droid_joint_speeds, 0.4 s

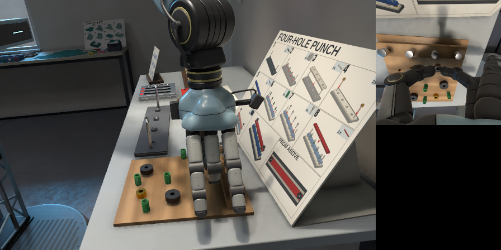R joints 4 66 -33 81 41 43 35, 772 -328 46, 1 -5 -100, 9 -99 6, 10, tips 0 -19 158, 30 114 166, 0 15 160, -30 111 168. Torso joints 590. Base. Camera 768 -801 360, -7 91 -40, 100 4 -8

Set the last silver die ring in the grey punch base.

[-0.02, 0.00, -0.04, 0.01, 0.04, 0.02, -0.03, 1.00, 0.000, 0.000, 0.000, 0.000, -0.001, -0.001, 0.000, 0.000, 0.000, 0.000, 0.000, 0.000, -0.002, 0.000, 0.000, 0.000]
